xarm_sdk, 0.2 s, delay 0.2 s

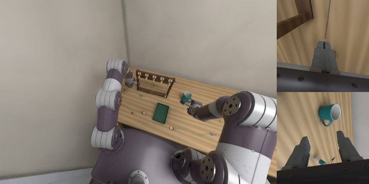R 454 -247 1017, 69 -10 -72, 71 -10 70, 57. L 577 282 909, 30 5 -95, -91 32 -26, 2. Camera 13 23 1630, 57 19 -80, 31 -95 0
right.set_servo_cartesian([454.0, -246.7, 1017.5, 135.9, 0.0, 81.7])
right.set_gripper_position(511)
left.set_servo_cartesian([577.1, 281.6, 909.0, -164.5, 8.0, -107.3])
left.set_gripper_position(18)

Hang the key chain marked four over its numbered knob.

right.set_servo_cartesian([454.0, -246.6, 1017.6, 135.9, 0.0, 81.7])
left.set_servo_cartesian([571.7, 273.9, 1006.4, -150.0, 10.5, -98.0])
left.set_gripper_position(0)
